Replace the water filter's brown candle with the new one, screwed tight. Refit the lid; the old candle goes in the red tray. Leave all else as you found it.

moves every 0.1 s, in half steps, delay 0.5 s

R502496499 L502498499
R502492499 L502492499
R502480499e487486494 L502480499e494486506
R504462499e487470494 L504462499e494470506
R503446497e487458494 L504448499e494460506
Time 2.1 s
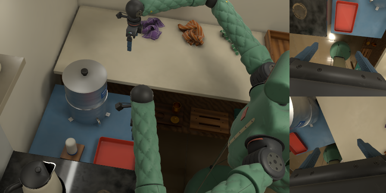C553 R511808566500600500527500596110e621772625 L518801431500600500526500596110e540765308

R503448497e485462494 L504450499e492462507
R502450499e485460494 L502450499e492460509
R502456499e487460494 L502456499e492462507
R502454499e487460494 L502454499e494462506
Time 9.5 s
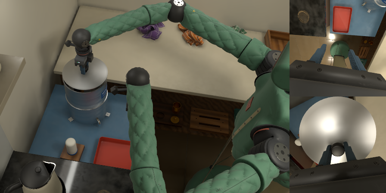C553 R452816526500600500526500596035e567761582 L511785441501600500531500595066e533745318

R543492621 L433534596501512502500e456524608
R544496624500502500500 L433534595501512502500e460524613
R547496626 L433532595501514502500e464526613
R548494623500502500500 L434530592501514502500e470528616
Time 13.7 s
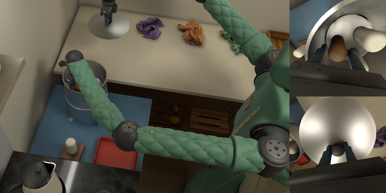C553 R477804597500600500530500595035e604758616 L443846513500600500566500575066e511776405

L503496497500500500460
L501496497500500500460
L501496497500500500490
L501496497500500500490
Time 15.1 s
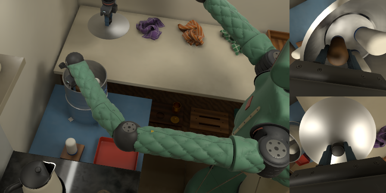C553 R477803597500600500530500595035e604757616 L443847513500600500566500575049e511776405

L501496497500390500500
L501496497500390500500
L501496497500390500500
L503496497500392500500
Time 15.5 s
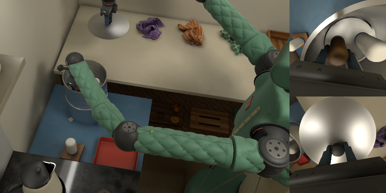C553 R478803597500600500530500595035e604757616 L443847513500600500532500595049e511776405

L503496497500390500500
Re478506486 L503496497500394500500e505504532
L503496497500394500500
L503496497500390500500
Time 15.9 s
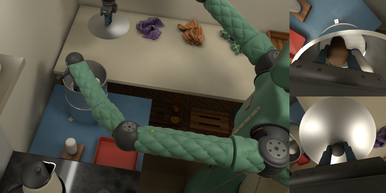C553 R478803597500600500530500595035e604757616 L443847513500600500456500590049e511775405

L503496497500392500500
L503496497500392500500
L503496497500392500500
L503496497500390500500
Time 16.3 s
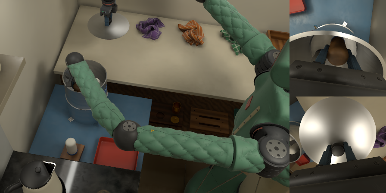C553 R477804597500600500530500595035e604757616 L443847513500600500406500533049e511773405

L503496497500390500500
L503496497500392500500
L503496497500390500500
L503496497500390500500e505506532
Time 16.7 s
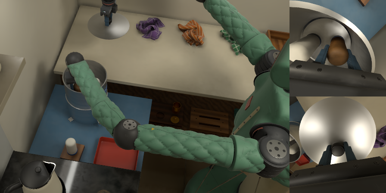C553 R477804597500600500530500595035e604757616 L443847513500600500409500458049e511773405

L503496497500390500500
L503496497500390500500
L503496497500392500500
L503496497500392500500
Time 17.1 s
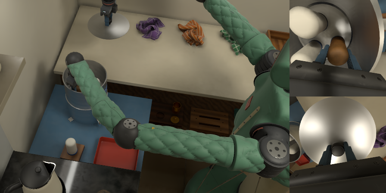C553 R477803597500600500530500595035e604757616 L443847513500600500465500406049e511772405

L503496497500390500500
L503496497500392500500
L504496499500392500500
L504496499500392500500e505506534
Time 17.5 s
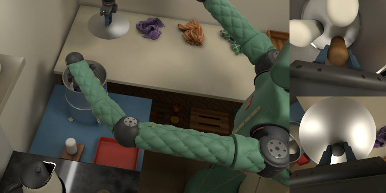C553 R478804597500600500530500595035e604757616 L443847513500600500541500409049e511769406

L504496499500398500510
L503496497500434500500
hold
hold
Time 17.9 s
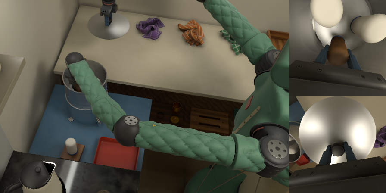C553 R478803597500600500530500595035e604757616 L443846513500600500593500463049e512768406

L501498497
hold
hold
hold
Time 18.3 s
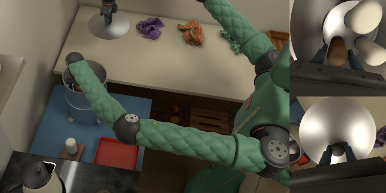C553 R477804597500600500530500595035e604757616 L443846513500600500598500521059e512766407

L503496497500542500500
L503496497500584500500
L501496497500604500500
L501496497502606499500
L501496497500608500500
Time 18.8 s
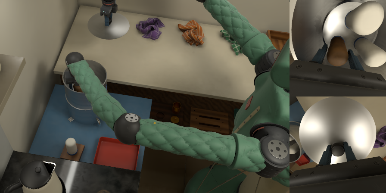C553 R477803597500600500530500595035e604757616 L443847513500600500598500521059e512766407

L503496497501606502500
L503496497501606502500
L501498496500606500500
L501498497500608500500
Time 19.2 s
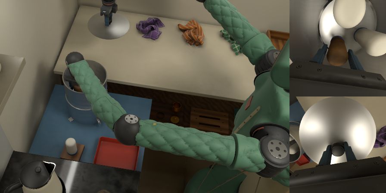C553 R478803597500600500530500595035e604757616 L443846513500600500593500465059e512768407

L504496499500606500500
L503496497500608500500
L501496497500608500500e504520530
L501496497502608499500
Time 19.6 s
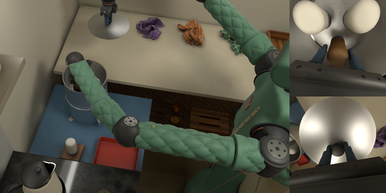C553 R478804597500600500530500595035e604757616 L443846513500600500544500410059e511770406

L501494497502608499500
L503496495500606500500
L503498497500608500500
L503498497500604500500
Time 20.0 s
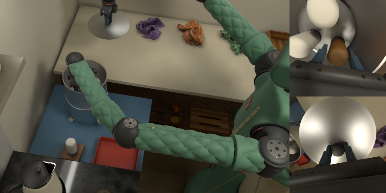C553 R477804597500600500530500595035e604757616 L443847513500600500470500405059e511772406

L501498497500606500500
L501496497500606500500
L503496497500606500500
L503496497502608499500
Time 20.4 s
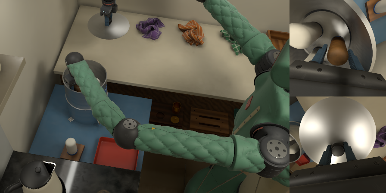C553 R477803597500600500530500595035e604757616 L443846513500600500412500452059e511773405

L501496497502606499500
L501496497500606500500e504516530
L501496497500598500500
L501496497500564500500
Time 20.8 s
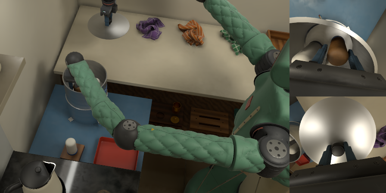C553 R477804597500600500530500595035e604757616 L443847513500600499404500526059e511774405

hold
hold
L503496497501500502460
L503496497501500502460
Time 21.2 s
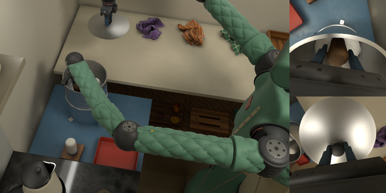C553 R477803597500600500530500595035e604757616 L443846513500600500448500586059e511775405

L503496497500500500460
L501496497500500500460
L501496497500492500490
L501496497500458500490
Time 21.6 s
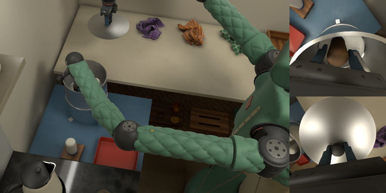C553 R477804597500600500530500595035e604757616 L443847513500600500466501594059e511775405

L503496497500418500490
L503496497500398500500
L503496497500396500500
Re478508486 L503496497500394500500e504506530
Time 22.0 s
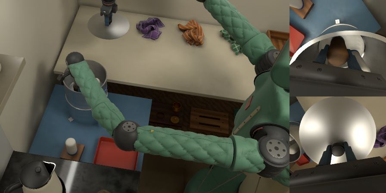C553 R478803597500600500530500595035e604757616 L443847513500600500466500594049e511775405

L503496497500394500500
L503496497500392500500
L503496497500392500500
L503496497500392500500
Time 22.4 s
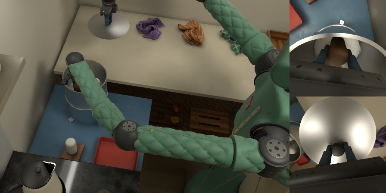C553 R477804597500600500530500595035e604757616 L443847513500600500420500560049e511775405

L503496497500392500500
L503496497500394500500
L503496497500392500500
L503496497500394500500e506504530
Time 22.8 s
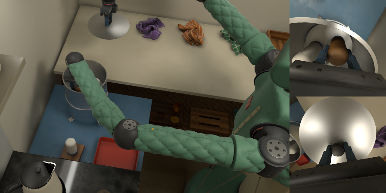C553 R477804597500600500530500595035e604757616 L443846513500600500401500490049e511773405

L503496497500392500500
L503496497500392500500
L503496497500392500500
L503496497500392500500
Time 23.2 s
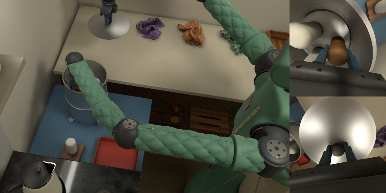C553 R477804597500600500530500595035e604757616 L443846513500600500436500424049e511772406

L503496497500392500500
L503496497500394500500
L503496497500394500500
L503496497500394500500
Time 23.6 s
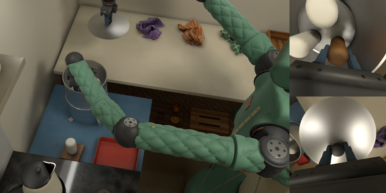C553 R478803597500600500530500595035e604757616 L443846513500600500506500400049e511770406

L503496497500392500500
L503496497500392500500
L503496497500400500510
L503496497500436500500
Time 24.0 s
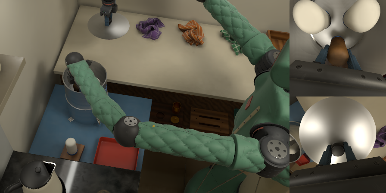C553 R477803597500600500530500595035e604757616 L443846513500600500573500432049e512769406

hold
L501496497500496500500
hold
hold
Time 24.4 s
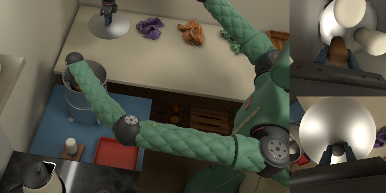C553 R477804597500600500530500595035e604757616 L443846513500600500600500501049e512767406

hold
L504496499500542500500
L504496499500586500500
L503498497500604500500e503522528
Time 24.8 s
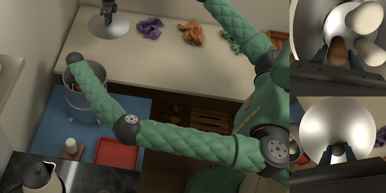C553 R478803597500600500530500595035e604757616 L443846513500600500598500521059e512767406

L501496496500604500500
L501494497501606502500
L501496497500608500500
L501498497500606500500
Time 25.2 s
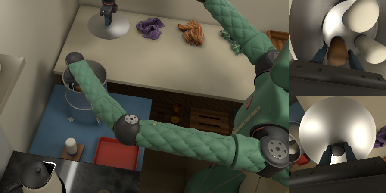C553 R477803597500600500530500595035e604757616 L443846513500600500600500492059e512768406

L503496497500606500500
L503498497501606502500
L503496497500604500500
L503498497500604500500
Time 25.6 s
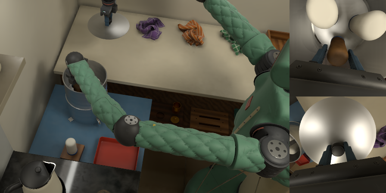C553 R478803597500600500530500595035e604757616 L443846513500600500567500425059e512769406

L501496497500604500500
L501496497500606500500
L501496497502606499500
L501496497502606499500
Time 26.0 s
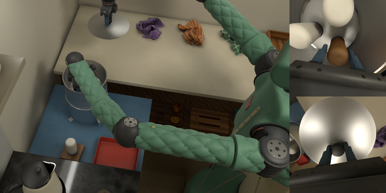C553 R477803597500600500530500595035e604757616 L443846513500600500497500400059e511771406

L503496495500608500500
L503496497500606500500
L503498497500604500500e504516530
L501498497500606500500
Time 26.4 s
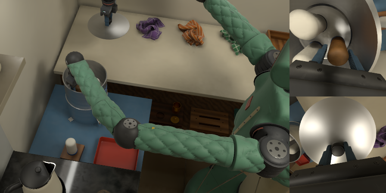C553 R477804597500600500530500595035e604757616 L443846513500600500429500429059e511773406

L501496497500606500500
L501496497502606499500
L501496497502606499500
L503498497500606500500
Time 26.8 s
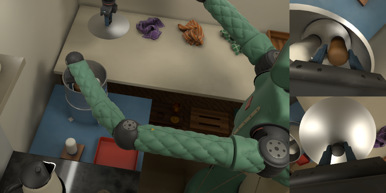C553 R477803597500600500530500595035e604757616 L443846513500600500400500498059e511774405

L503498497500598500500
L503496497500562500500
L501494497500524500500
hold
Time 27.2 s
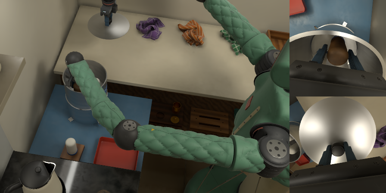C553 R477804597500600500530500595035e604757616 L443846513500600500426500568059e511775405

L501496497501500502460
L501496497501500502460
L501496497500500500460
L503496497500500500490
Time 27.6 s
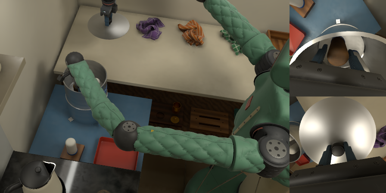C553 R477804597500600500530500595035e604757616 L443846513500600499465501594059e511775405

L503496497500492500490
L503496497500458500490
L503496497500420500500
L503496497500396500500
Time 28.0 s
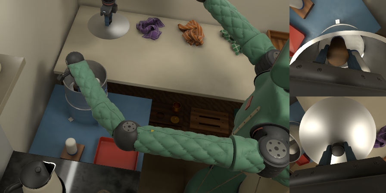C553 R478804597500600500530500595035e604757616 L443846513500600500466500594049e511775405

Re478508486 L503496497500394500500e504506530
L503496497500394500500
L503496497500394500500
L503496497500394500500
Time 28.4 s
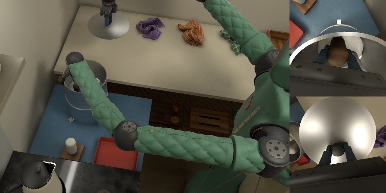C553 R477804597500600500530500595035e604757616 L443846513500600500440500580049e511775405

L503496497500392500500
L503496497500392500500
L503496497500394500500
L503496497500396500500
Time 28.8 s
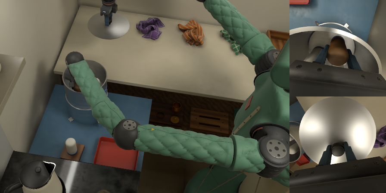C553 R478804597500600500530500595035e604757616 L443846513500600500402500518049e511774405

L503496497500392500500
L503496497500394500500e505504532
L503496497500392500500
L503496497500394500500
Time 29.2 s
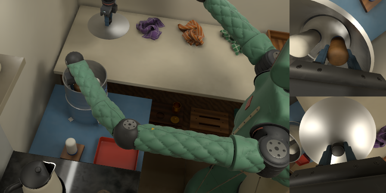C553 R477804597500600500530500595035e604757616 L443846513500600500417500445049e511773405

L503496497500392500500
L503496497500394500500
L503496497500394500500
L503496497500392500500
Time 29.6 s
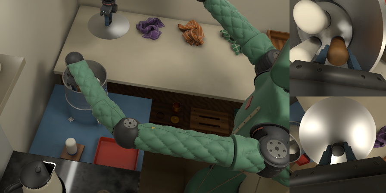C553 R478803597500600500530500595035e604756616 L443846513500600500478500403049e511771406

L503496497500392500500
L503496497500394500500
L503496497500394500500
L503496497500392500500
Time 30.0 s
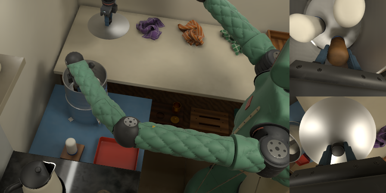C553 R477804597500600500530500595035e604757616 L443846513500600500551500414049e511769406

L503496497500400500510
L503496497500434500500
L503496497500476500500
hold
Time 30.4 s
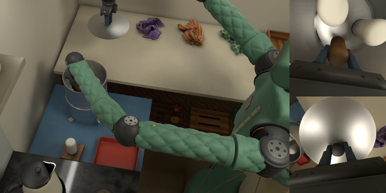C553 R478803597500600500530500595035e604756616 L443846513500600500596500474049e512768406

L501496497500500500500
hold
hold
hold
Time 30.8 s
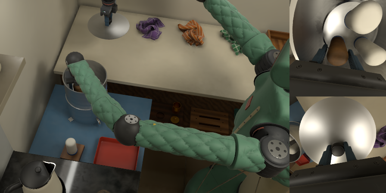C553 R478804597500600500530500595035e604757616 L443846513500600500598500521059e512767406

L503496497500542500500
L503496497500584500500
L501498497500604500500e503526528
L501496497500606500500
L501496497500608500500
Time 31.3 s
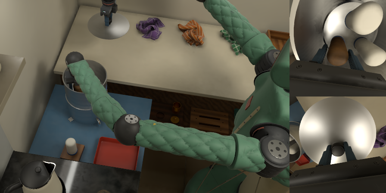C553 R477804597500600500530500595035e604757616 L443846513500600500598500521059e512767406

L503496497500606500500
L503496497500608500500
L501496497501606502500
L501498497500606500500
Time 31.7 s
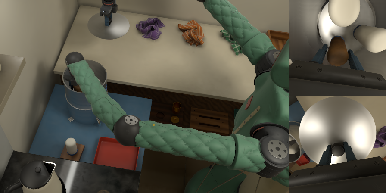C553 R477803597500600500530500595035e604756616 L443846513500600500590500456059e512768406

L503498497500608500500
L503498497500606500500
L501496497502606499500
L501496497502608499500
